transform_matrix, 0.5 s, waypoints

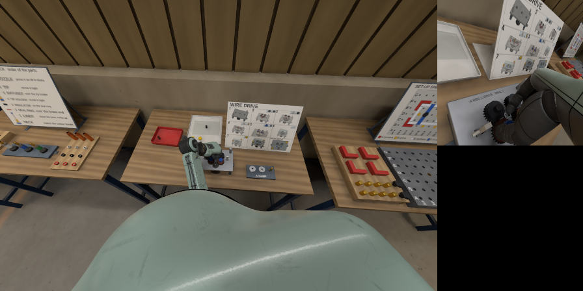R 507 -191 115, 0 1 -100, 8 -100 -1, 15, tips 23 29 150, 21 74 149, 8 52 90, -13 48 80. Base. Head -26 56. Camera 94 -32 887, 50 -25 -83, -44 -90 0
matrix: 0.997 0.083 0.002 0.507 0.083 -0.997 0.007 -0.191 0.003 -0.007 -1.000 0.115; gripper: 0.015; thumb: 0.023 0.029 0.150; index: 0.021 0.074 0.149; middle: 0.008 0.052 0.090; ring: -0.013 0.048 0.080
base: 0.000 0.000 0.000
head: -0.458 0.979

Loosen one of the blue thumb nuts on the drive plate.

matrix: 0.997 0.082 0.001 0.484 0.082 -0.997 0.002 -0.190 0.001 -0.002 -1.000 0.114; gripper: 0.009; thumb: 0.016 0.038 0.148; index: 0.020 0.079 0.150; middle: 0.007 0.052 0.089; ring: -0.013 0.048 0.079
base: 0.000 0.000 -0.001
head: -0.455 0.979
